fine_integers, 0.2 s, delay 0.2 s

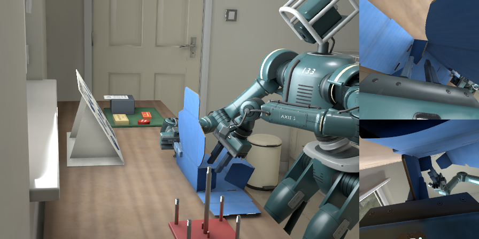R 535 -6 865, 13 98 -14, -99 13 -2, 2. L 507 191 889, 35 -34 -88, 26 -86 43, 29. Base. Camera 1116 1450 1376, -35 -90 -25, -94 35 4
53543,-623,86463,-12124,13664,10364,244,50691,19073,88935,26649,4604,4082,2892,0,0,0

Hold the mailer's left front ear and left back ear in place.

53661,-648,85372,-12172,13795,10323,0,49278,20850,90185,28305,1890,5902,5984,-6,2,1
